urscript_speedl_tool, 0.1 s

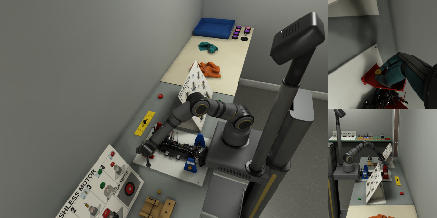R -160 1017 724, 34 86 38, -90 19 39, 5, tips 12 28 104, 13 53 104, 6 37 59. Base. Camera 1066, -4 68 73, 100 6 0

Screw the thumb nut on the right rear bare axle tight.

speedl(in_tool([-0.002, -0.007, 0.003, -1.56, 0.02, 0.83]), a=5)
rq_move(255)
set_thumb([0.000, 0.000, 0.000])
set_index([0.000, 0.000, 0.000])
set_middle([0.000, 0.001, -0.016])
set_base([0.000, 0.000, 0.00])
